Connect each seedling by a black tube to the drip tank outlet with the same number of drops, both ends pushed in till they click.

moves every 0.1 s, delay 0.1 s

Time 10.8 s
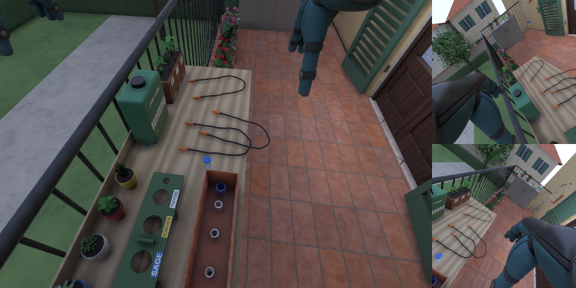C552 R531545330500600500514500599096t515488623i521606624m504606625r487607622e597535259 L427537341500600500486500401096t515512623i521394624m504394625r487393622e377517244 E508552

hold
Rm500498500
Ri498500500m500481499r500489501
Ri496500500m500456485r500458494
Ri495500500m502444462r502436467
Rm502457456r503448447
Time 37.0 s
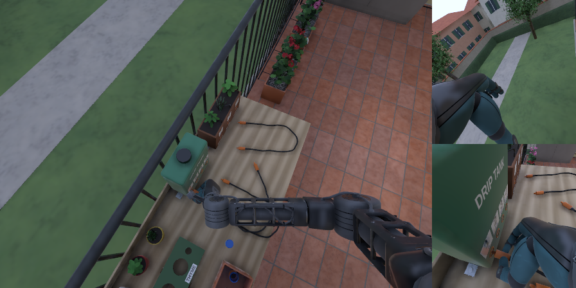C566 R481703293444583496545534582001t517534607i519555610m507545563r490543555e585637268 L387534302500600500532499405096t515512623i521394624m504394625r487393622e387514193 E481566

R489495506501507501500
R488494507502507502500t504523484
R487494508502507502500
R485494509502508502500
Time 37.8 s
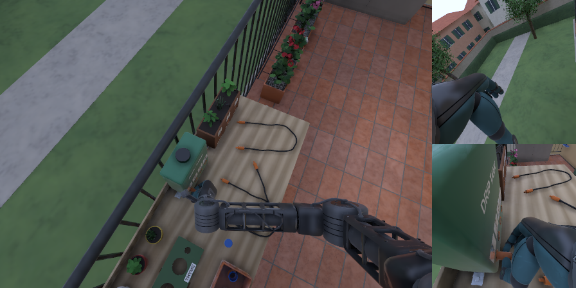C566 R478702295443582510560533573000t512535606i518556609m507545563r490543556e579640264 L387534302500600499532499405096t515512623i521394624m504394625r487393622e386514193 E481566

hold
hold
R488495507500495501500
R491497507499489500500
R493498506499487499500
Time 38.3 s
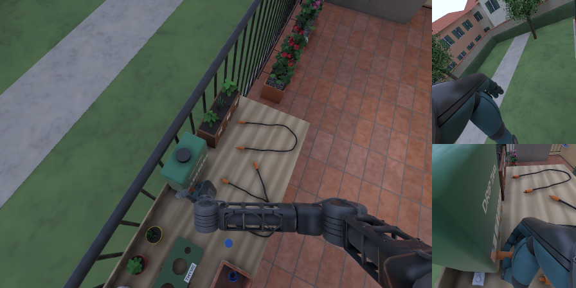C566 R478702295443582508559533574000t511536606i518557609m507545563r490543556e579640265 L387534302500600499532499405096t515512623i521394624m504394625r487393622e386514193 E481566

R495499505499487499500
R498501502499488500500
R502502500500491501500
R503502499500495501500
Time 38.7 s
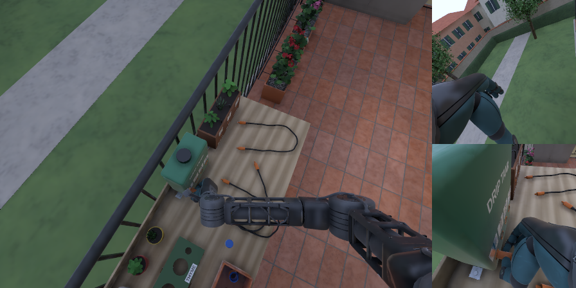C566 R479703295444583497546534582000t513535606i518556609m507545563r490543555e583637268 L387534302500600500532499405096t515512623i521394624m504394625r487393622e387514193 E481566

R504503499
hold
hold
R502502500t502514492i503483490
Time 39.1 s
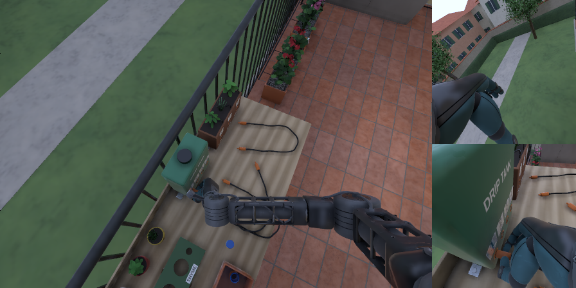C566 R480703294443582494542534584001t515535607i518556609m507545563r490543555e585637268 L387534302500600500532500405096t515512623i521394624m504394625r487393622e387515192 E481566

R501502500t499500500i500499500
Rt500498500i500502500
R501501500t500496500i499504500
R505494499t500491499i498511499m500499503r500499502e505497504
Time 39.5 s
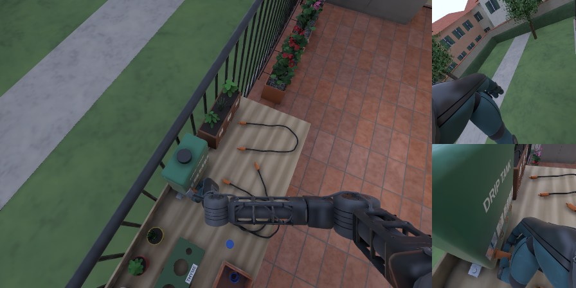C566 R480703294443582494542534584003t515533607i519557609m507545563r490543555e585637268 L387534302500600500532500405096t515512623i521394624m504394625r487393622e387515192 E481566

R510486498500501499500t500488500i498513498m500500506r500498506e510495504
R519481498502506497500t501494499i499509498m500500506r500498508e512497499
R526482499504512495500t502500500i500502499m500500506r500498507e513499495
R537487505506515494500m500499505r500499505e517497494
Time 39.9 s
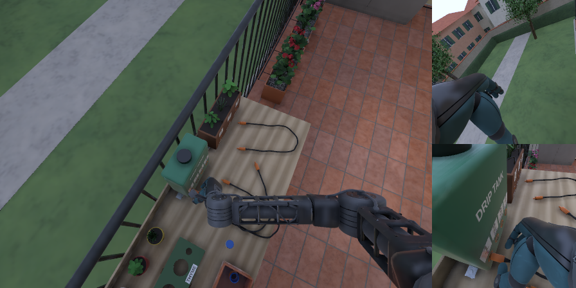C566 R484698294445583497545533583019t516522607i517570608m507544568r490541561e589636269 L387534302500600500532500405096t515512623i521394624m504394625r487393622e387514192 E481566

R545492512506515494500m500499504e522494494
R550497517506515495500t500501500m500500503e525492495
R550500518505515495500e525491496
R550500519505514494500e524490497
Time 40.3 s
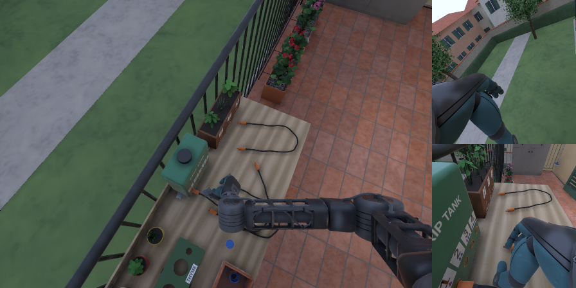C566 R502694299453587515564522573015t517525607i517568607m506543573r490540566e598633266 L387534302500600500532500405096t515512623i521394624m504394625r487393622e387515192 E481566

R550500519505514494500e523489497
R551500519505514494500e521489497
R550501519505514495500e519489496
R547508518505514495500e514492496
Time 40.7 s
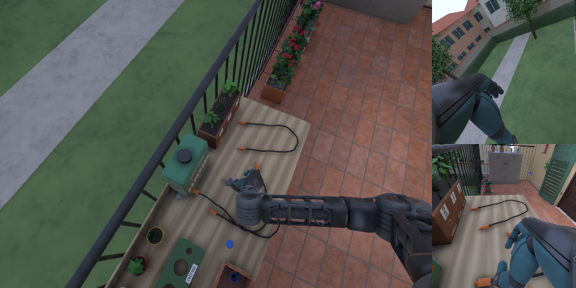C566 R524694307465589530580511560015t517526607i517568607m506544574r490540566e607629265 L387534302500600500532500405096t515512623i521394624m504394625r487393622e387514193 E481566

R543517517505514495500e508499490
R532525513504511496500e499508485
R519527507503508497500e493512483
R508518502e493510489
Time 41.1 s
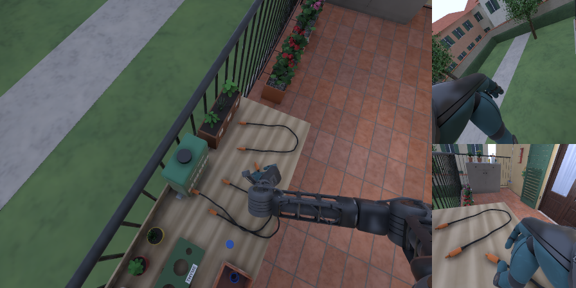C566 R542700315478588542590502544015t517526607i517568607m506544574r490540566e612628261 L387534302500600500532500405096t515512623i521394624m504394625r487393622e387514192 E481566

hold
R501500501
hold
hold
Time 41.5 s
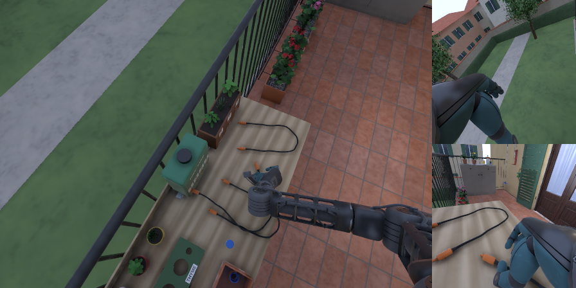C566 R545705315481588544591500541015t517526607i517568607m506544574r490540566e610630258 L387534302500600500532500405096t515512623i521394624m504394625r487393622e387514193 E481566

hold
R497505506
R494509512
R493512514500501500500
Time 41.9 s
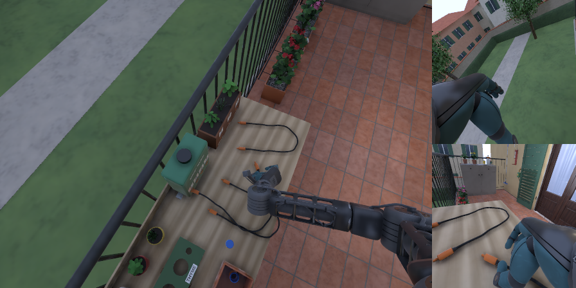C566 R544706317481588544591500541015t517526607i517568607m506544574r490540566e609630259 L387534302500600500532500405096t515512623i521394624m504394625r487393622e387514193 E481566

R495514512
R497515508
R498513506
R499508502
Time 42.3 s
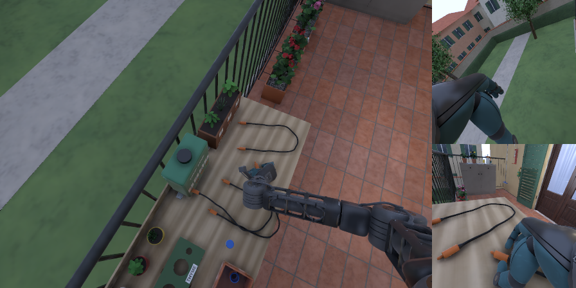C566 R542712322481588544592500540015t517526607i517568607m506544574r490540566e604633260 L387534302500600500532500405096t515512623i521394624m504394625r487393622e387514193 E481566

hold
hold
hold
Rt500504500i500495500
hold
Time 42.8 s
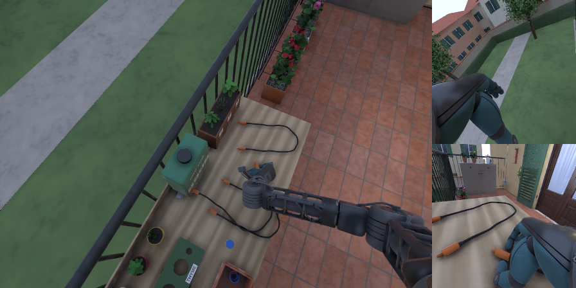C566 R542713322481588544592500540015t517526607i517568607m506544574r490540566e603634260 L387534302500600500532500405096t515512623i521394624m504394625r487393622e387514193 E481566

hold
Rt500502500i500495500
Rt500502500
Rt500502500i500495500
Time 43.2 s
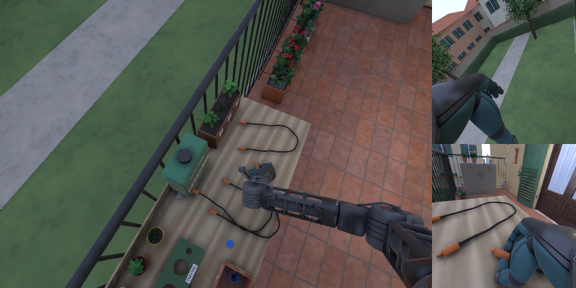C566 R542713322481588544592500540008t517530607i518562608m507544574r490540566e603634260 L387534302500600500532500405096t515512623i521394624m504394625r487393622e387514193 E481566

Rt500503500i500495500
Rt500503500i500495500
Rt500501500i500499500
Rt501509495i502491495m500500499r500500499
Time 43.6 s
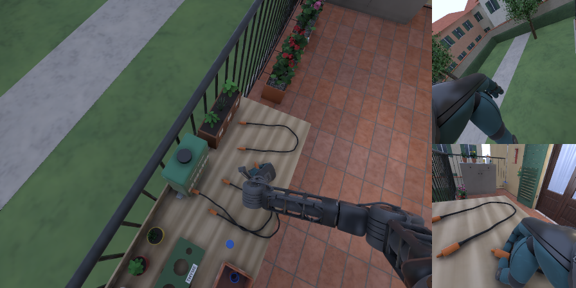C566 R542713322481588544592500540003t517532607i518558608m507544574r490540566e603634260 L387534302500600500532500405096t515512623i521394624m504394625r487393622e387514193 E481566

Rt503518489i504483488m500500497r500500497
Rt504526482i506476481
R500499500m500500497r500500497
R500492501500499500500t504525484i506476482m500500497r500500497
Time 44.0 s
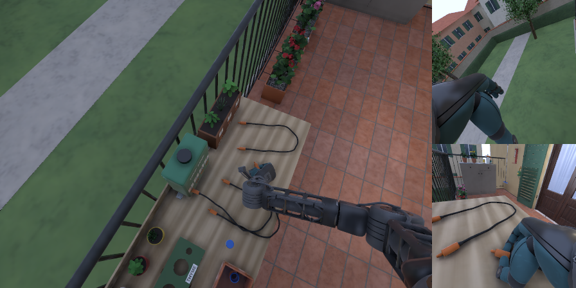C566 R542713322481588544592500540001t517535605i518557608m507544571r490540563e603634260 L387534302500600500532500405096t515512623i521394624m504394625r487393622e387514193 E481566

R499484503500498500500m500500497
R497478508499493501500m500500497r500501497e513488509
R494476515498488503500m500500497r500501497
R492478524498484503500
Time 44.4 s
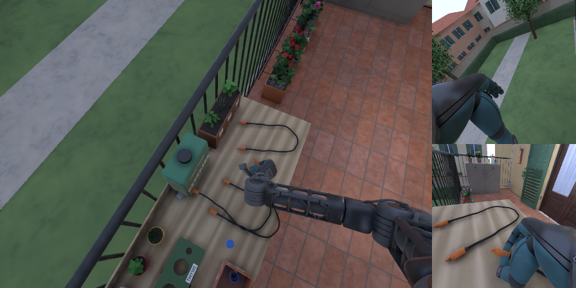C566 R541706324477588542589501546000t517536606i518557608m507544568r490541560e606632261 L387534302500600500532500405096t515512623i521394624m504394625r487393622e387514193 E481566

R489483531497482503500t504524483m500500497r500501498
R485490538497482503500
R484495544497483504500e497489522
R482498545497483504500i506476481m500501498r500501499e493490524
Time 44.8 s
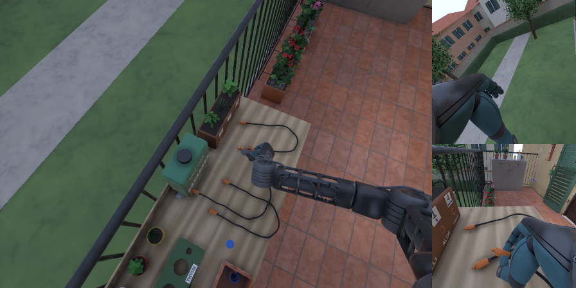C566 R535701338464588530574507567000t517536606i518557608m507544565r490542557e610625268 L387534302500600500532500405096t515512623i521394624m504394625r487393622e387514192 E481566

R483498545497482504500e490491523
R482499544497482503500e486492522
R482501543497483503500e482493523
R483505536498487503500e479496520
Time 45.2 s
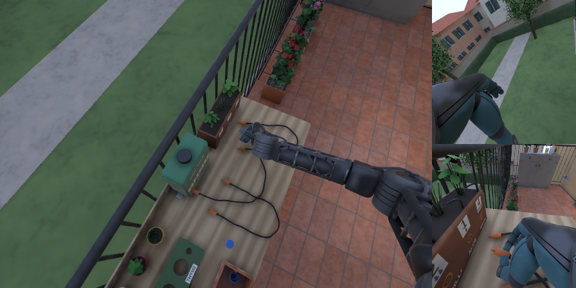C566 R527701356454587515554514583000t518536606i518557608m507545563r490543556e606621278 L387534302500600500532500405096t515512623i521394624m504394625r487393622e387514193 E481566

R486507527499491502500
R492506514499495501500
hold
hold
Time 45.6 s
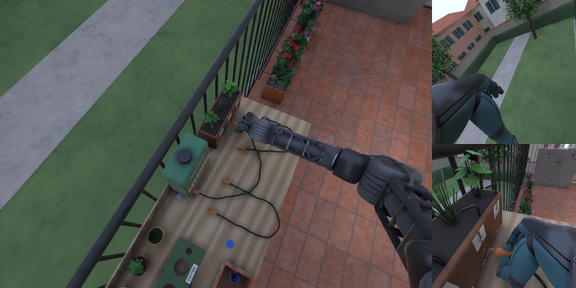C566 R522703366450586507544518588000t518536606i518557608m507545563r490543556e598621284 L387534302500600500532500405096t515512623i521394624m504394625r487393622e387515192 E481566

hold
hold
R500500500
R497502500500500499500
R494504501499500498500
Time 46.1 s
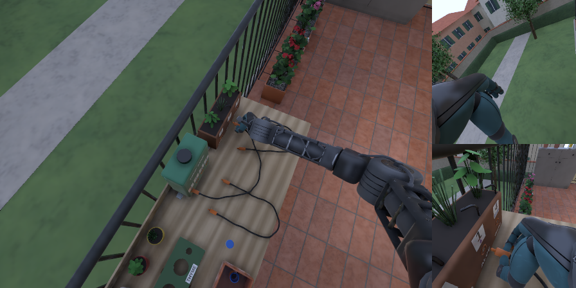C566 R522703365450586508544518588000t518536606i518557608m507545563r490543556e598621284 L387534302500600500532500405096t515512623i521394624m504394625r487393622e387515192 E481566

R492503502499500497500
R493501503499500498500
R494501502
R496501501
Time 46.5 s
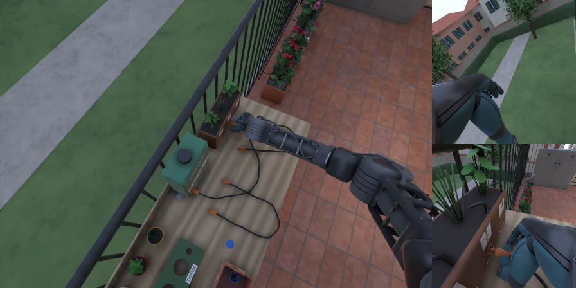C566 R519704366453588506544518588000t518536606i518557608m507545563r490543556e594621285 L387534302500600500532500405096t515512623i521394624m504394625r487393622e387515192 E481566

R499501501
R500501501
R500502501
R499502501
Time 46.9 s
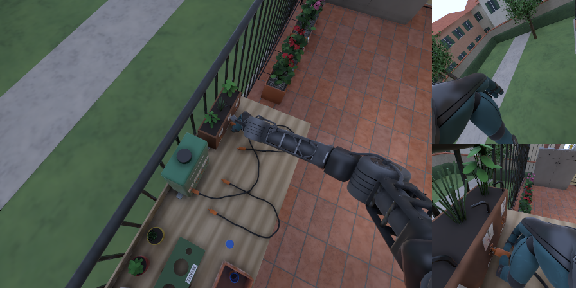C566 R519705367453588506544518588000t518536606i518557608m507545563r490543556e593622286 L387534302500600500532500405096t515512623i521394624m504394625r487393622e387515192 E481566

R499501501
R497499501
R496497502500502500500
R495495502500504500500
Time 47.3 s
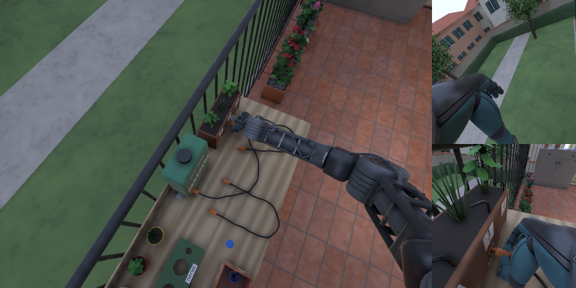C566 R518705367453588506545518588000t517536605i518557608m507545563r490543556e592622286 L387534302500600500532500405096t515512623i521394624m504394625r487393622e387514193 E481566

R495496502
hold
hold
R494496503502503502500
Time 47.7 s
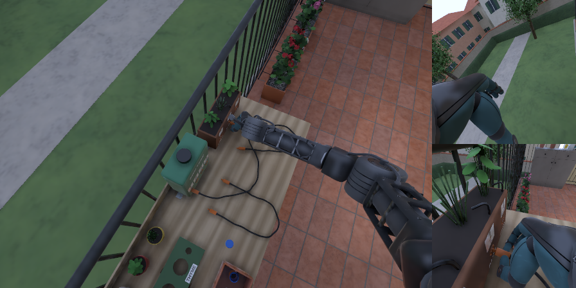C566 R518704367453588508548517586000t517536605i518557608m507545563r490543556e591622286 L387534302500600500532499405096t515512623i521394624m504394625r487393622e387514193 E481566

R491494504503506504500
R489494505503507505500
R488494507504507505500
R486493507504506504500
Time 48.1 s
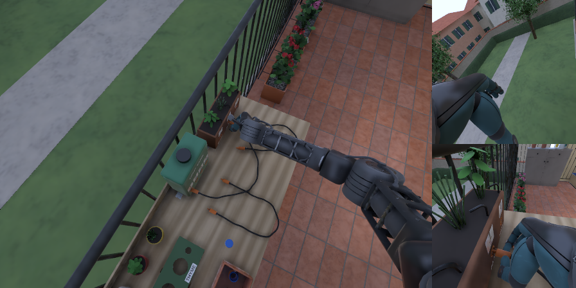C566 R517704367451586515554517582000t515536605i518557608m507545563r490543556e591624285 L387534302500600499532499405096t515512623i521394624m504394625r487393622e386514193 E481566

R485492507503506504500
R483491508503506504500
R482491509503506504500
R482491508
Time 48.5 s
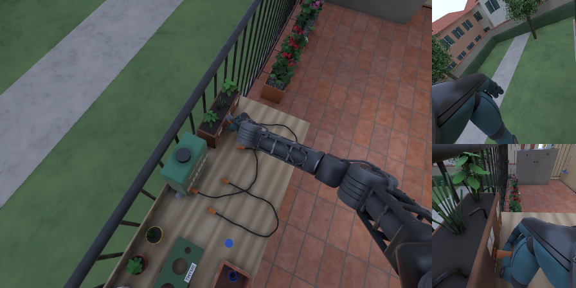C566 R516704368450584523561516577000t512536605i518558608m507545563r490543556e588626283 L387534302500600499532499405096t515512623i521394624m504394625r487393622e386514193 E481566

hold
Rt509525483i506474481
hold
hold
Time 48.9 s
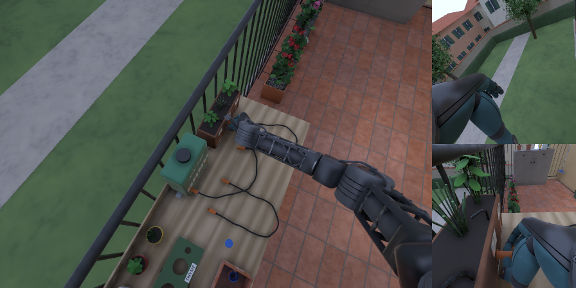C566 R515703369450583524563516576000t511536606i518558608m507545563r490543556e587627283 L387534302500600499532499405096t515512623i521394624m504394625r487393622e386514193 E481566

R488495505500495500500
R490496505498490499500
R492497504497487498500
R494499503497487497500e504490510
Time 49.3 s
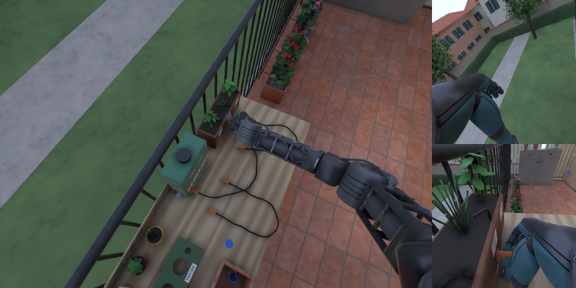C566 R515703369450585518557516581000t512536606i518558608m507545563r490543556e588626284 L387534302500600499532499405096t515512623i521394624m504394625r487393622e386514193 E481566

R498501500498488498500e506491508
R502502498499490499500
R503503497499494500500
R503503497
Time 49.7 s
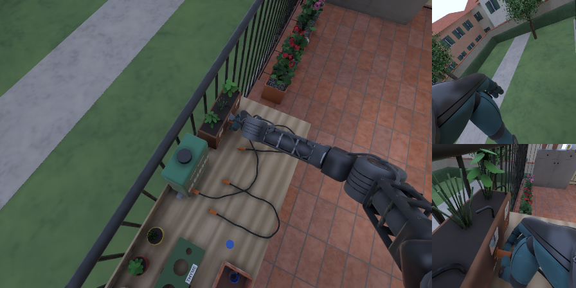C566 R516704368450586509545517588000t515536606i518558608m507545563r490543556e591622286 L387534302500600500532500405096t515512623i521394624m504394625r487393622e387515192 E481566

hold
hold
hold
R502502498t503514492i503485491
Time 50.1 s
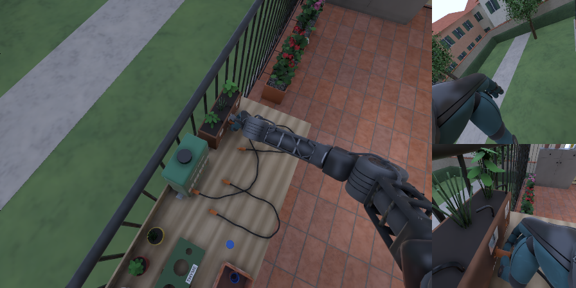C566 R516704368450586508544517588000t516536606i518558608m507545563r490543556e592622286 L387534302500600500532500405096t515512623i521394624m504394625r487393622e387515192 E481566

R501501498t499500500i500499500
Rt500498500i500502500
R501501498t500496501i500504500
R504495498t500490499i499510499m500499503r500499502
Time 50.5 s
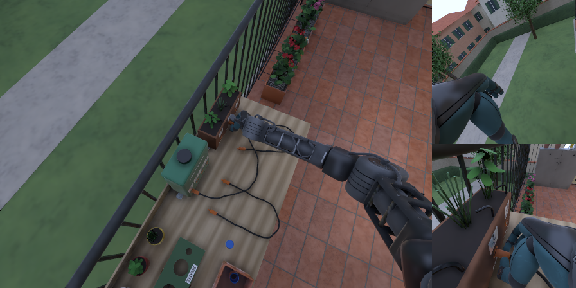C566 R516704368450586508544517588003t516534606i518559609m507545563r490543556e592622286 L387534302500600500532500405096t515512623i521394624m504394625r487393622e387515192 E481566

R508488498t501489500i499511499m500499506r500499505
R516481500502497500500t501494500i499508499r500497507 L500500500
R522480501503493499500t501499500i499502500m500500506r500498506
R524484504505489498500t501502500i500499500m500500506r500499505
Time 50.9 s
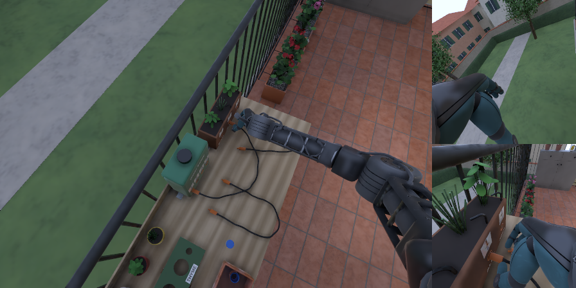C566 R521698367450586508541516590018t516524606i517570608m507544569r490540562e597620285 L387534302500600500532500405096t515512623i521394624m504394625r487393622e387515193 E481566

R521490507506486498500i500498500
R518496509506485498500
R517501510506486499500
R516510510506487499500
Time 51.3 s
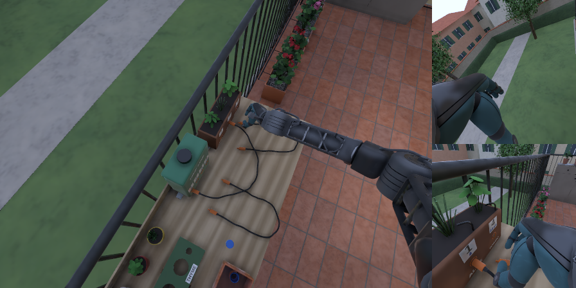C566 R530695370452587505523507597015t517526606i517568608m507544574r490540565e606614285 L387534302500600500532500405096t515512623i521394624m504394625r487393622e387515192 E481566

R516519510505489499500
R514525509503493499500
R510524507502496499500
R504514503
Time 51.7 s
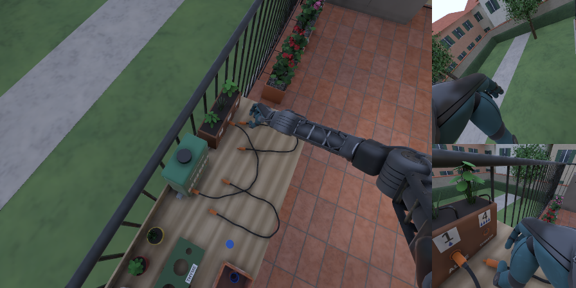C566 R536703374452588503510501600015t517526606i517568608m507544574r490540566e605613287 L387534302500600500532500405096t515512623i521394624m504394625r487393622e387515192 E481566

R502505501
hold
hold
hold
hold
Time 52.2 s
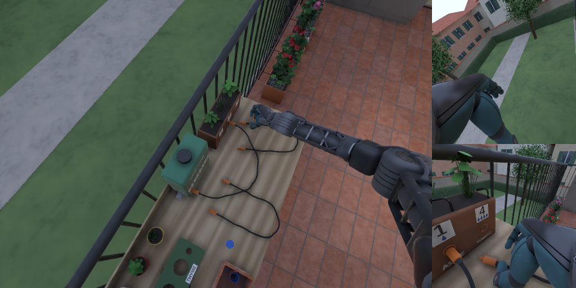C566 R537705375452588504509501600015t517526606i517568608m507544574r490540566e603614287 L387534302500600500532500405096t515512623i521394624m504394625r487393622e387514193 E481566

R499500499
hold
R499501500
hold
hold
